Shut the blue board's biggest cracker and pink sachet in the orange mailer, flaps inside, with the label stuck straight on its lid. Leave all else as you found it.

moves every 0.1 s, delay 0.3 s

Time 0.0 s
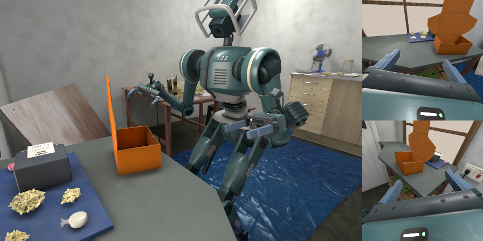C518 R451552491480516403408463513110e508587585 L539555392407518468471519594110e607590467

hold
L500500499
L500500496498499499500
L499500491495498499500
L499500486492496498500
L500500480490494496500e499501492
L500499474487493495500e500500488
L500498468483492494500e499500486
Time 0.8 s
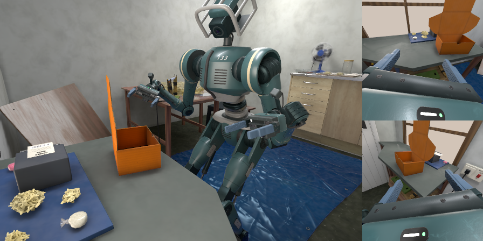C518 R451552491480516403408463513110e508587585 L539555389408517465470524592110e606590466

L500496464479490492500e497501484
L501494461476489490500e496501483
L502491458473488487500e495500480
L502488457470487485500e495499479
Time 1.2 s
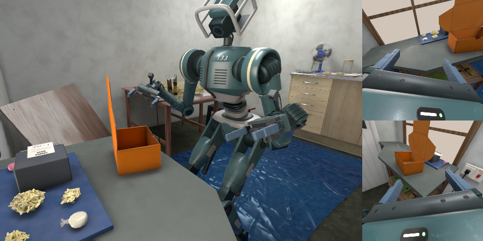C518 R451552491480516403408463513110e508587585 L539555377414516452463546581110e606590460

L502483457467486482500e495498477
L502478458465485480500e494497475
L502472460462484477500
L500466464459483474500
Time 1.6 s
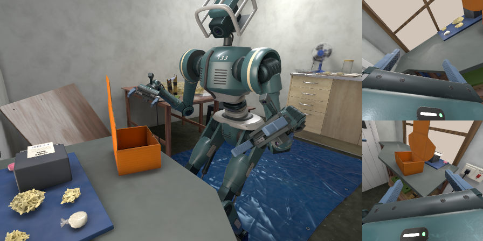C518 R451552491480516403408463513110e508587585 L540550359427508432465581547110e604590450

L497461470456483471500
L493457477454482468500
L488453485452481466500
L482452494450481465500
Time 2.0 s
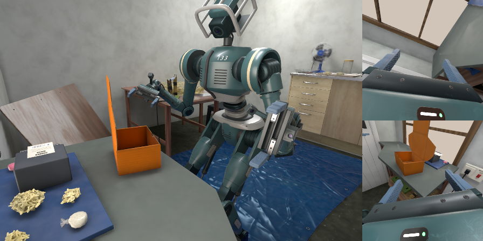C518 R451552491480516403408463513110e508587585 L540540344442490419490599495110e601589441

L475454503449481464500
L469459511447481464500
L463465518446481463500
L458475523445482463500
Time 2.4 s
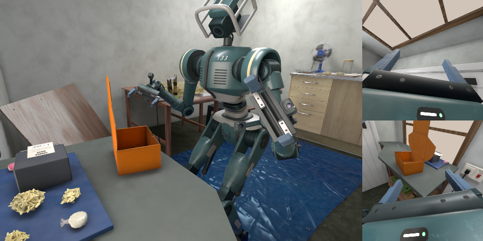C518 R450552491480516403408463513110e508587585 L533518337450455426550555433110e598583426

L455487526444483463500e498481475
L454501526444484464500e498482477
L456513523445487464500e499481478
L460525519446489465500e501480479
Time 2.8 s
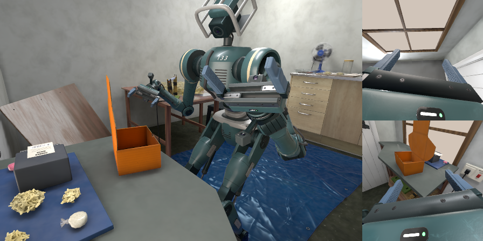C518 R451552491479516403408463513110e508587585 L516504345435438457574462444110e597575414

L466535512448491465500e502479481
L473544505450494466500e502479482
L482548498453497467500e502480484
L491551491457499468500e503481486
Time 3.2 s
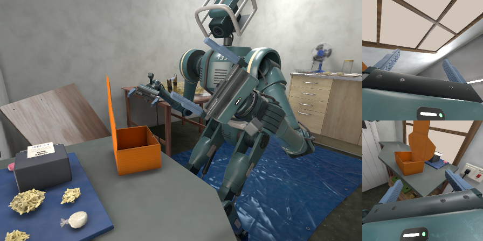C518 R451552491479516403408463514110e508587585 L498512355410457489541410513110e597567405

L500550485461500469500e503481487
L507548481466501470500e504482489
L514543479470502471500e504483490
L519539478474502473500e503486492
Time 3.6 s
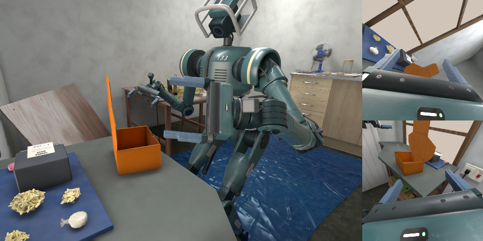C518 R450552491480516403408463513110e508587585 L491533353400502500499431572110e598559399

L521533479479503476500e503488494
L521527480483503479500e503489495
L521522482486502482500e503490495
L519517486489502485500e503493497
